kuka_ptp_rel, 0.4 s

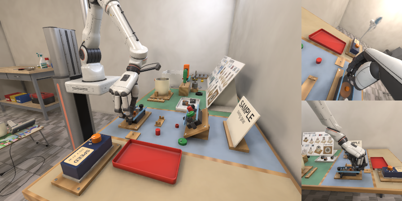R joints 20 25 119 -71 53 112, 488 -294 65, 1 -1 -100, -19 -98 1, 10, tips 15 50 175, 35 79 177, 9 83 177, -14 59 80, -31 59 73. Torso joints 559. Base. Camera 774 -805 340, -31 89 -34, 95 32 -3

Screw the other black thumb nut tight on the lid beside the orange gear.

PTP_REL {A1 -0.65, A2 4.16, A3 -7.15, A4 6.35, A5 11.95, A6 1.60}
GRIP(0.0)
SET_thumb({thumb_x -1.4, thumb_y 0.8, thumb_z 0.3})
SET_middle({middle_x 0.5, middle_y 2.1, middle_z 0.6})
SET_ring({ring_x 0.4, ring_y 1.3, ring_z -0.8})
SET_little({little_x -0.6, little_y 1.1, little_z 0.2})
